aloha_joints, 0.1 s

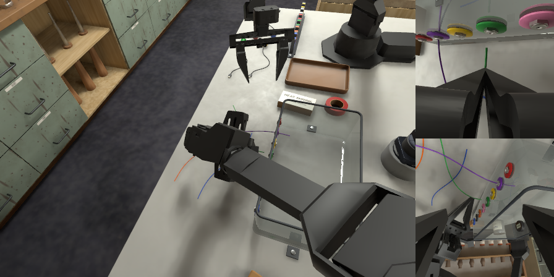R joints 36 14 95 44 62 -84, 362 -97 155, -17 64 -75, -98 -21 4, 66. L joints 38 39 74 44 76 10, 367 53 53, -46 -49 -74, 8 81 -58, 0. Camera 360 410 561, 19 -58 -79, -98 -21 -8
[0.671, 0.681, 1.298, 0.760, 1.323, 0.173, 0.00, 0.625, 0.244, 1.655, 0.771, 1.083, -1.465, 1.00]

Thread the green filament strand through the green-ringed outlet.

[0.671, 0.678, 1.303, 0.761, 1.321, 0.172, 0.00, 0.625, 0.244, 1.654, 0.771, 1.083, -1.465, 1.00]
